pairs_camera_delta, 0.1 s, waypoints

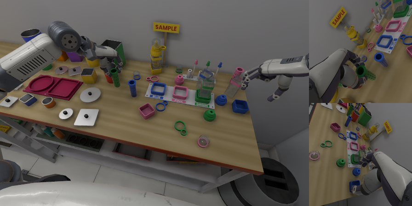R 343 -38 462, 0 62 79, -73 -54 42, 67, tips 15 6 124, 24 88 126, 7 88 125, -10 40 66, -21 39 60. L -177 -137 609, 4 59 81, -70 59 -40, 26, tips 15 -25 124, 24 -66 125, 6 -67 125, -10 -40 62, -21 -39 56. Base. Camera 532, 0 -62 -78

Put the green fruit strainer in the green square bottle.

R: position x=+0 y=+0 z=+0 grip=+1 thumb thumb_x=+0 thumb_y=-1 thumb_z=+0 index index_x=+0 index_y=+1 index_z=+0 middle middle_x=+0 middle_y=+0 middle_z=+0 ring ring_x=+0 ring_y=+0 ring_z=+0 little little_x=+1 little_y=+0 little_z=-1 | L: position x=+19 y=-32 z=-44 rotation rx=+0.2 ry=-1.1 rz=-1.1 grip=-14 thumb thumb_x=+0 thumb_y=-6 thumb_z=-2 index index_x=+0 index_y=+4 index_z=-1 middle middle_x=+0 middle_y=+2 middle_z=+0 ring ring_x=+0 ring_y=+0 ring_z=-3 little little_x=+0 little_y=+0 little_z=-2 | base forward=+0 left=+0 turn_left=+0.0
